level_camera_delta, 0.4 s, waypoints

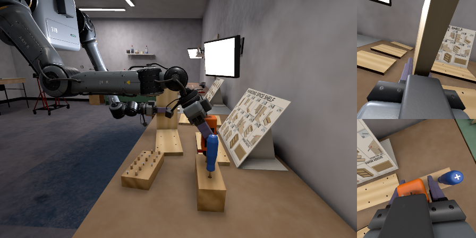R 111 204 510, 56 82 -12, -22 1 -97, 57. L -54 229 977, 100 2 10, 10 0 -100, 22. Base. Camera 1227, 1 28 96, 100 -2 0

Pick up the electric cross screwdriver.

R500500500500500500479 L500500500500500500478 B500500500
